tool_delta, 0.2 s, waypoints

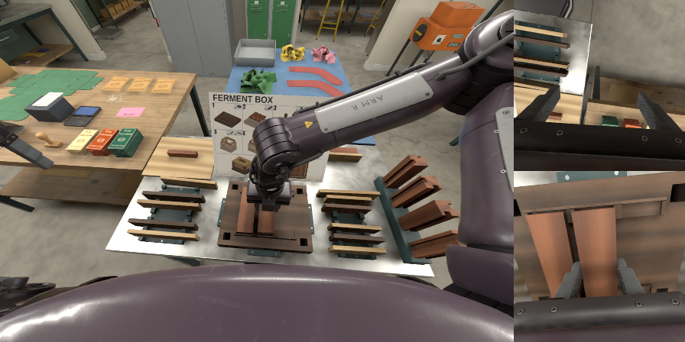R 32 495 208, 0 100 -1, 100 -1 -7, 47. L -501 282 216, 0 100 0, -100 0 0, 110. Base. Head 0 55. Camera 572, 0 82 57, 100 0 0

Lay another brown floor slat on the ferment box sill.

R500500504501501501490 L500500500 B500500500 E500500
